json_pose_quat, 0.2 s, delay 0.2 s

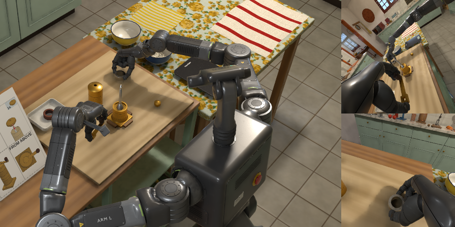R 660 -275 33, 0 47 -88, 100 0 0, 24, tips 15 19 124, 15 72 125, 6 44 71, -10 40 63, -21 39 57. L 404 137 240, 6 -20 -98, -29 93 -21, 68, tips 15 -6 124, 24 -93 126, 6 -85 125, -10 -43 56, -22 -42 51. Base. Camera -418 1008 1571, 37 -58 -72, -78 -61 9
{"right": {"position": [0.660, -0.275, 0.033], "rotation": [0.169, -0.685, -0.688, -0.171], "gripper": 0.024, "thumb": [0.015, 0.019, 0.124], "index": [0.015, 0.072, 0.125], "middle": [0.006, 0.044, 0.071], "ring": [-0.010, 0.040, 0.063], "little": [-0.021, 0.039, 0.057]}, "left": {"position": [0.404, 0.137, 0.240], "rotation": [0.016, -0.150, 0.983, -0.102], "gripper": 0.068, "thumb": [0.015, -0.006, 0.124], "index": [0.024, -0.093, 0.126], "middle": [0.006, -0.085, 0.125], "ring": [-0.010, -0.043, 0.056], "little": [-0.022, -0.042, 0.051]}, "base": [0.000, 0.000, 0.000]}

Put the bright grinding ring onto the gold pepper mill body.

{"right": {"position": [0.659, -0.274, 0.045], "gripper": 0.009, "thumb": [0.016, 0.035, 0.121], "index": [0.016, 0.058, 0.122], "middle": [0.006, 0.044, 0.067], "ring": [-0.010, 0.040, 0.059], "little": [-0.020, 0.039, 0.055]}, "left": {"position": [0.403, 0.137, 0.240], "gripper": 0.053, "thumb": [0.016, -0.021, 0.124], "index": [0.021, -0.081, 0.126], "middle": [0.007, -0.081, 0.125], "ring": [-0.011, -0.043, 0.056], "little": [-0.021, -0.041, 0.051]}}
